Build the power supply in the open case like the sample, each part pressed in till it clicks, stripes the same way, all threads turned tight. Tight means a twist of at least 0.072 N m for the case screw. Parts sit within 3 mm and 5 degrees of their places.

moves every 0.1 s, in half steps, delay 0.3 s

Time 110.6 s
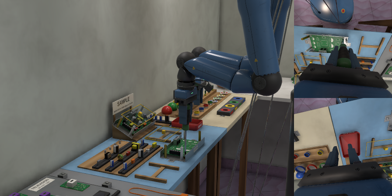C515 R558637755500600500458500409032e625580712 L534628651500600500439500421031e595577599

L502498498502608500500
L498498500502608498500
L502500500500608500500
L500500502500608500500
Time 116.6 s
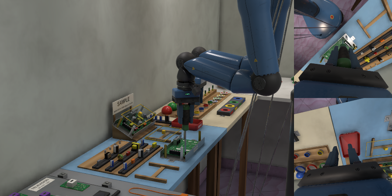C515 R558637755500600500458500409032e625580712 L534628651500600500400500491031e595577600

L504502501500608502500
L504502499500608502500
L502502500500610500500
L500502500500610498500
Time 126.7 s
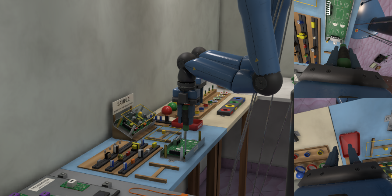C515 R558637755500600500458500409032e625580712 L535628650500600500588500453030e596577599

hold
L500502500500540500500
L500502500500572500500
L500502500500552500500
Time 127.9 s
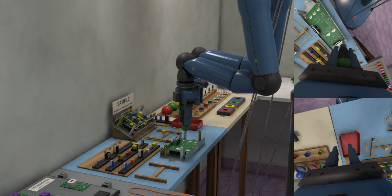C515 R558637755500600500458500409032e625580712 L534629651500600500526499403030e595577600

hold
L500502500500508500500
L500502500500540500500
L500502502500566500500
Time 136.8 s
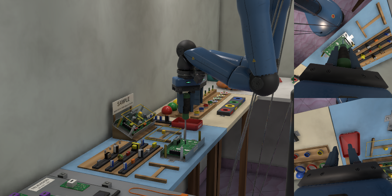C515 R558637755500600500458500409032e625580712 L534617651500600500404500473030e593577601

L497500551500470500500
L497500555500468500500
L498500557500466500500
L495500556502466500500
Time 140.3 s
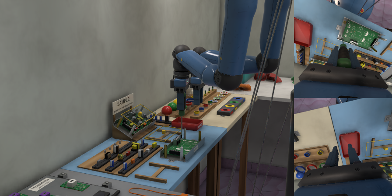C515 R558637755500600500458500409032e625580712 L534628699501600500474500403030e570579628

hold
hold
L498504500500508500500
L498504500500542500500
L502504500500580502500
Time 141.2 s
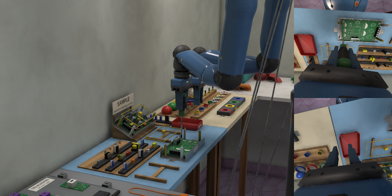C515 R558637755500600500458500409032e625580712 L534628699500600500438500422030e570579628

L500502500500602500500
L500502500500600500500
L500502500500600500500
L500502500500600500500
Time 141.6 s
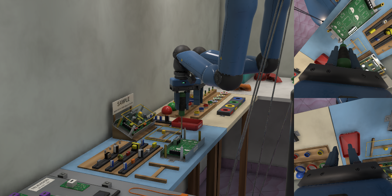C515 R558637755500600500458500409032e625580712 L534628699500600500401500488030e570579628

L500502500500600500500
L502502500500602502500
L502502498500602502500
L500502498500600500500
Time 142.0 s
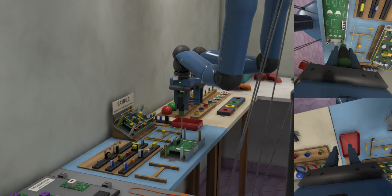C515 R558637755500600500458500409032e625580712 L534628699501600500420500560030e569579628

L500502498500600500500
L500502498500600500500
L500502498500600500500
L502502498500594502500
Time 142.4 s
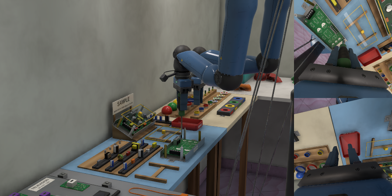C515 R558637755500600500458500409032e625580712 L535628699501600500484500599030e570579628

L502502498500560502500
hold
hold
hold
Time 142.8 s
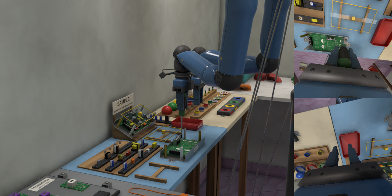C515 R558637755500600500458500409032e625580712 L535628699500600501551500586030e570579628

L500498500
L500496502498492500500
L500494500500454500500
L498496500500414500500
L500498500500396500500
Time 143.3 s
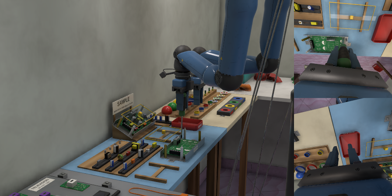C515 R558637755500600500458500409032e625580712 L535628699500600500554500584030e570579627

L500498500500392500500
L498498502500392500500
L498500502500392500500
L500500500500394500500
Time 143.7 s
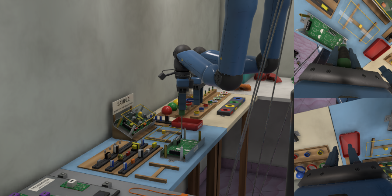C515 R558637755500600500458500409032e625580712 L535627699500600500492500600030e570579628

L500498500500394500500
L500498500500392500500
L500500500500392500500
L500500498500392500500
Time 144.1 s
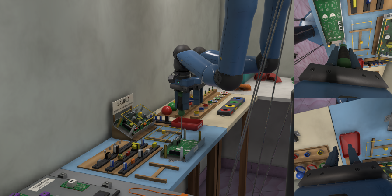C515 R558637755500600500458500409032e625580712 L534627699500600500421500562030e570579628

L498498498500392500500
L498498500500392500500
L500500500500394500500
L500500498500394500500
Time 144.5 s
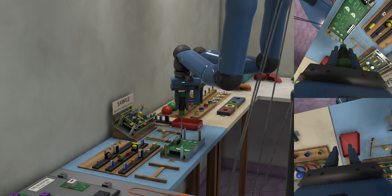C515 R558637755500600500458500409032e625580712 L534627699500600500401500483030e570579628

L500498498500392500500
L500498500500392500500
L500500500500392500500
L502500498500392500500
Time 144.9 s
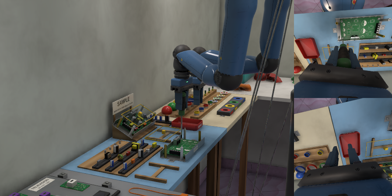C515 R558637755500600500458500409032e625580712 L534627699500600500445500416030e570579628

L501498496502392500500
L501498496502392500500
L502500500500392500500
L502500502498394500500
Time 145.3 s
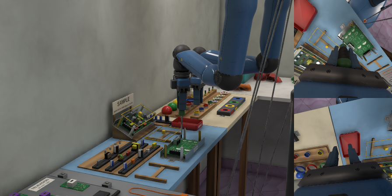C515 R558637755500600500458500409032e625580712 L534627699500600500525500403030e570579628

L500500500500400500500
L500502502500438500500
L500506500500486500500
L498506500500544500500
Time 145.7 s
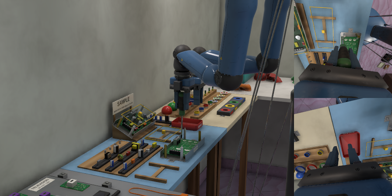C515 R558637755500600500458500409032e625580712 L534627698500600500588500452030e570579628

L498506500500588500500
L500506500500606502500
L498504498502608500500
L498504498502610500500
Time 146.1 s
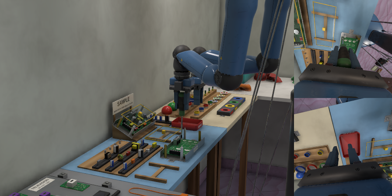C515 R558637755500600500458500409032e625580712 L534628699501600500585499447030e570579628

L498504500500610500500
L500504500500610502500
L502504500500610502500
L498504500500610500500
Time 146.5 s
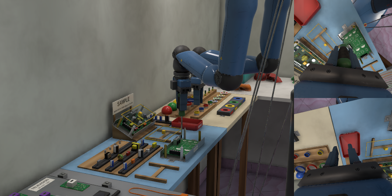C515 R558637755500600500458500409032e625580712 L534628699501600500519500402030e570579628

L498504500500610500500
L498504500500608500500
L502504500500610502500
L502504500500610502500
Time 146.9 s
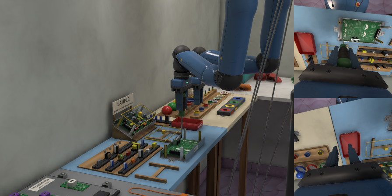C515 R558637755500600500458500409032e625580712 L534628699501600500440501420030e570579628

L500504500500610500500
L500502500500610500500
L502502500500610502500
L502502500500608502500
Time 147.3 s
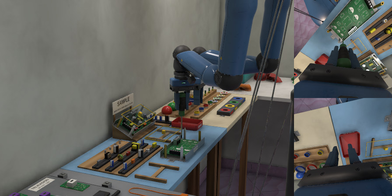C515 R558637755500600500458500409032e625580712 L534628699500600500401500490030e570579628

L500502498500608500500
L500502498500610500500
L502502498500610502500
L502502498500608502500
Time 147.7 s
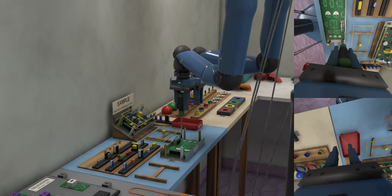C515 R558637755500600500458500409032e625580712 L534628699500600500425500566030e570579628

L500502498500608500500
L500502500498608500500
L502502498500600502500
L500502498500564500500
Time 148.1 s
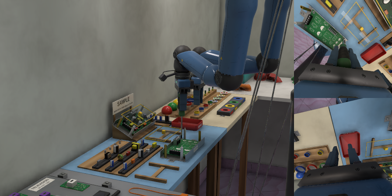C515 R558637755500600500458500409032e625580712 L535628699500600501499499600030e570579628

L498502500
hold
hold
L500498500
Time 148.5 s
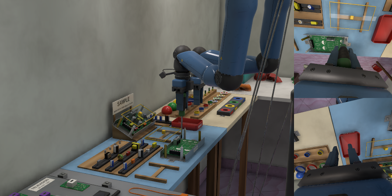C515 R558637755500600500458500409032e625580712 L535628699501600500555500584030e570579628

L502496498500492502500
L502494500500454502500
L500496500500414500500
L500498500500396500500
L500500500500392500500
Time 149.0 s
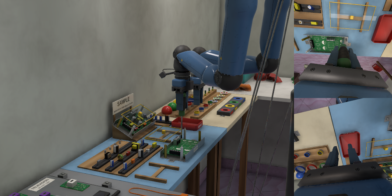C515 R558637755500600500458500409032e625580712 L535628699500600500553500585030e570579628

L498500502500392500500
L498498502500394500500
L500498500500394500500
L500498500500392500500
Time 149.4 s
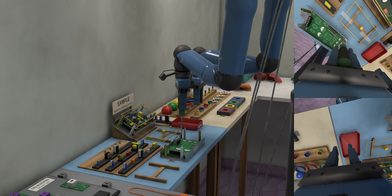C515 R558637755500600500458500409032e625580712 L535627699500600500482500598030e570579628

L500500500500392500500
L500500500500392500500
L496498501500392498500
L496498499500392498500
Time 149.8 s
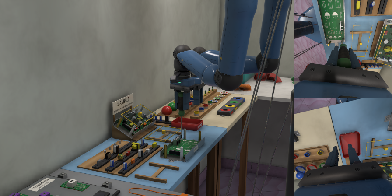C515 R558637755500600500458500409032e625580712 L534627699500600500415500553030e570579628

L500500498500392500500
L500500498500394500500
L500498498500394500500
L500498498500392500500
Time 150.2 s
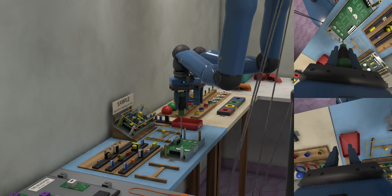C515 R558637755500600500458500409032e625580712 L534627699501600500404501473030e569579628

L502500498500392500500
L502500500500392500500
L502498500500392500500
L500498500500392500500
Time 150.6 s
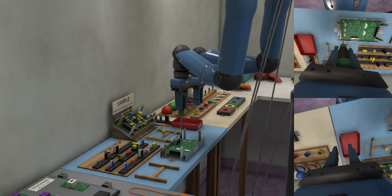C515 R558637755500600500458500409032e625580712 L534627699500600500454500411030e570579628

L502500498500392500500
L502500498500394500500
L502498500500392500500
L502500500500400500500
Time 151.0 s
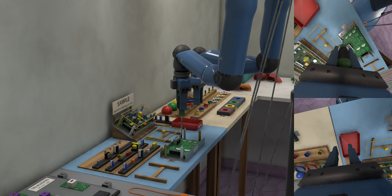C515 R558637755500600500458500409032e625580712 L534627699500600500535500406030e570579628

L500504500500438500500
L500506500500486500500
L498506500500542500500
L498506500500588500500
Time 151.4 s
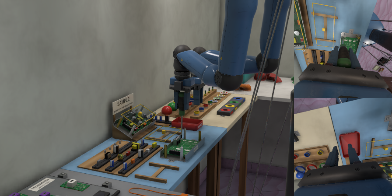C515 R558637755500600500458500409032e625580712 L534628698500600500592500460030e570579627

L498504500500606500500
L500504500500610502500
L500504500500610502500
L498504500500610500500
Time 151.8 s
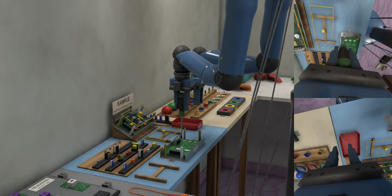C515 R558637755500600500458500409032e625580712 L534628698501600500579500439030e570579628

L498504500500610500500
L498504500500610500500
L498504500500610500500
L498504500500608500500
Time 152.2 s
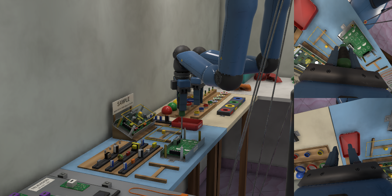C515 R558637755500600500458500409032e625580712 L534628699500600500508500400030e570579628

L502504500500608502500
L502504500500610502500
L500504500500610500500
L500504500500610500500
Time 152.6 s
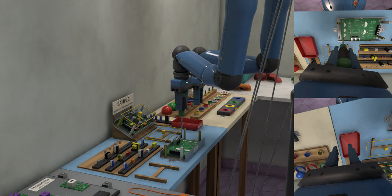C515 R558637755500600500458500409032e625580712 L534628699501600500432501426030e569579628

L500502500500610500500
L500502500500610500500
L502502500500610502500
L502502500500608502500
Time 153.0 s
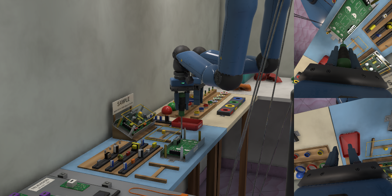C515 R558637755500600500458500409032e625580712 L534628699500600500400500500030e569579628

L500502500500608500500
L500502498500608500500
L500502498500608500500
L502502498500608502500
